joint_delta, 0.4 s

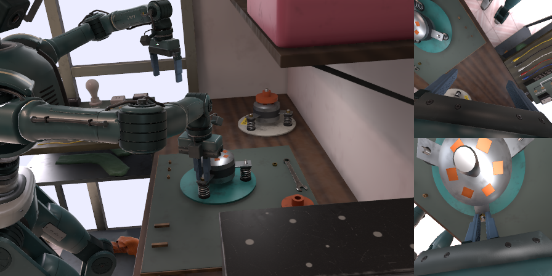R joints 89 35 -103 94 -91 77 8, 481 -147 890, 0 0 -100, 78 -63 0, 13. L joints 102 43 -86 96 -80 102 -100, 474 204 1082, 0 0 -100, -45 89 0, 110. Torso joints 399. Base. Camera 258 -1051 1455, 23 87 -44, 96 -29 -6

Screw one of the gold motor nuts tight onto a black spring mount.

R500500500500500500511514 B500500500
